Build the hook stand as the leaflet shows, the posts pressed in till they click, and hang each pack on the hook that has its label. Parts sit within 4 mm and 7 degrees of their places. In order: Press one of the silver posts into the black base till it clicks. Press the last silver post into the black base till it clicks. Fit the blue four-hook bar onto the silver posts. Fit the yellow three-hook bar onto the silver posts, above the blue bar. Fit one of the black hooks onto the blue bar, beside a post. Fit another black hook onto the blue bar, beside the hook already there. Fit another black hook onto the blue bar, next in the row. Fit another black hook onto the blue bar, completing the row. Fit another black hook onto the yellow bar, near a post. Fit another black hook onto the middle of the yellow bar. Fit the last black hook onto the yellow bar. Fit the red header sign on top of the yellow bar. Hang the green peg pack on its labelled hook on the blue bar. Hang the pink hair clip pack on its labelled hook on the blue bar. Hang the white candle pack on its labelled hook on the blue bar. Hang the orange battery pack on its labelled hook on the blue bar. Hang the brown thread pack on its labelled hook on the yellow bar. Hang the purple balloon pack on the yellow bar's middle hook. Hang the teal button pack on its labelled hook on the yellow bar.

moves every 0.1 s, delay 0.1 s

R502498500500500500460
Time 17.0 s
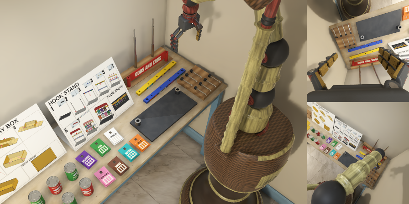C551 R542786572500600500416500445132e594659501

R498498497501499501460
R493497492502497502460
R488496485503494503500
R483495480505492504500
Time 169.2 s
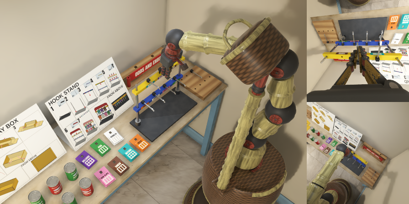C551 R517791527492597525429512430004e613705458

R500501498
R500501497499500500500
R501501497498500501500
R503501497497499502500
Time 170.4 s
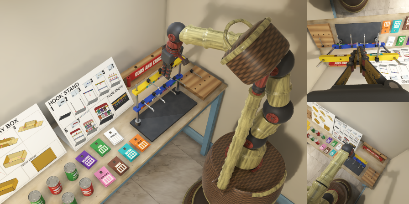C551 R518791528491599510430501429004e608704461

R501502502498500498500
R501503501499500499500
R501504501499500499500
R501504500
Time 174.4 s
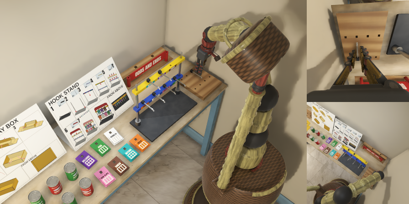C551 R569850593492599506431499427014e599721506

hold
hold
hold
hold
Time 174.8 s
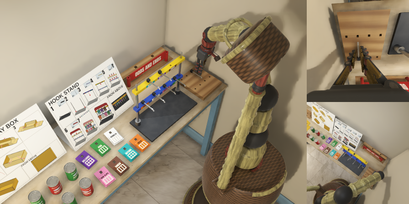C551 R569851593492599507431500427014e599721506

hold
hold
R499498498
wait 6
R499505501501499500500
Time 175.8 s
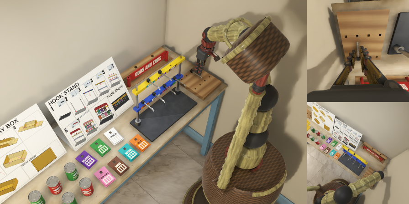C551 R568851593492599507431500427014e599720506

R498511502
R497516502
R497515502
R498512502500500500500
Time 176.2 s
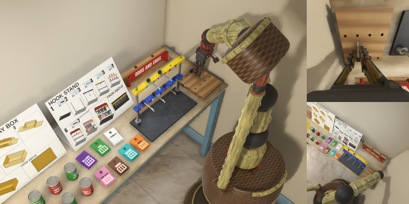C551 R567856594492599507432500427014e598723510

R498508501
hold
R500500500
hold
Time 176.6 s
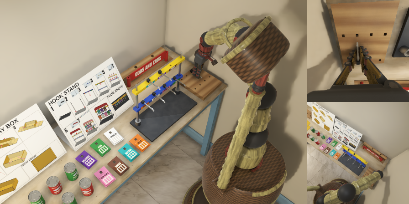C551 R567859594492599507432500427014e597724511

hold
R500498499500500500486
hold
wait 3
R501499500
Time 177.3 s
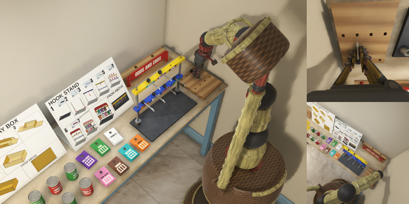C551 R567859594492599507432500427012e597724511

hold
hold
hold
hold
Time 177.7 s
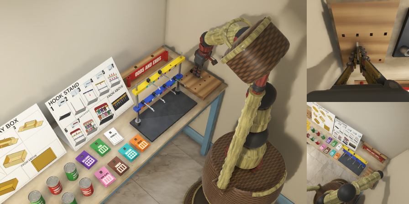C551 R567860595492599507432500427005e597725511

R500497499
R501490499
R501483499
R501478498
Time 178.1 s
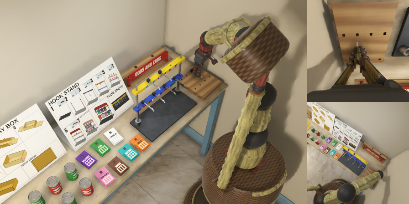C551 R567856595492599507432500427004e597723510

R501476497
R501473494
R502469490
R504463482
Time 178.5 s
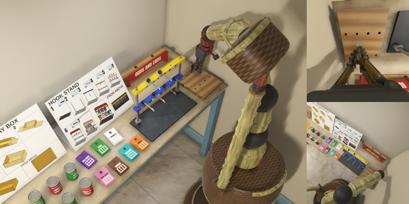C551 R567846592492599507432500427004e599719503

R505457476500500500500
R506454473
R505453472500500500500
R503454472
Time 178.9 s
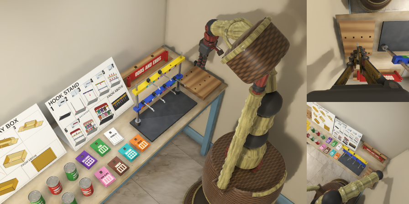C551 R569827582492599509432501427004e604711487

R500455471500500500500
R496455470501500500500
R491456469501500501500
R486458469502501501500
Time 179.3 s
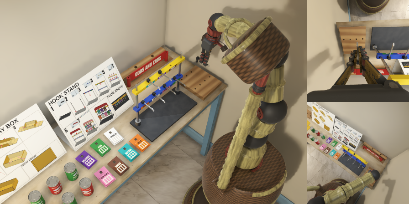C551 R568808570492599511432502427004e609706469

R482461468502501501500
R478464468502501501500
R474466467502501502500
R470472466503500502500
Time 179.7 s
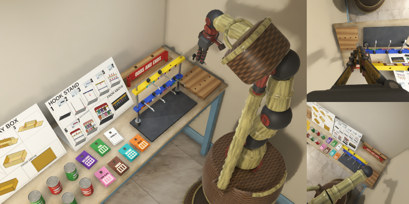C551 R558793556491598515430505428004e615705455

R467479465503500502500
R464487465502501502500
R462493468501501502500
R463497477501500502500
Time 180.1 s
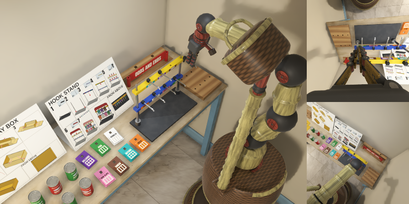C551 R545787543490598520430507429004e619705451

R467500487
R476502498501500501500
R485503504
R494502504500500501500
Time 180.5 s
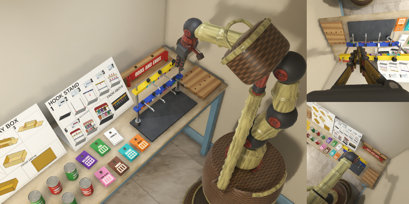C551 R532788540489597521429508430004e616705455

hold
hold
hold
hold
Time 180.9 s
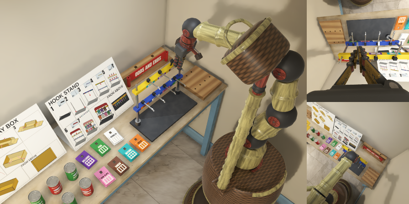C551 R532789540489597521429507429004e616705455

hold
hold
hold
R502498500
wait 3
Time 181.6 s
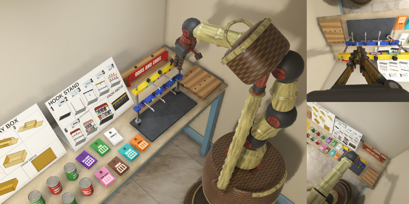C551 R532789540489597521429507429004e616705455

R502498500
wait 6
R501500500501500500500
R500501501503500499500
R498502502504501498500
R499503502503501498500
